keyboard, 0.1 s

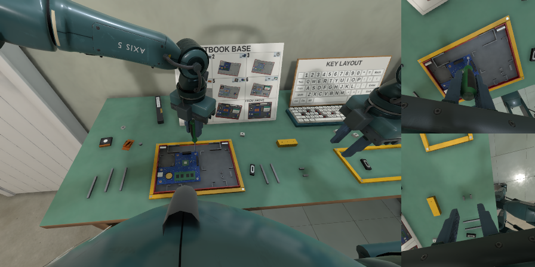R 366 324 249, 0 100 0, 9 0 -100, 34. L -20 343 322, 0 100 0, 84 0 -55, 22. Base. Head -5 48. Camera 1299, 0 74 67, 100 0 0

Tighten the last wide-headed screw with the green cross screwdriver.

L> d1 q13 x22
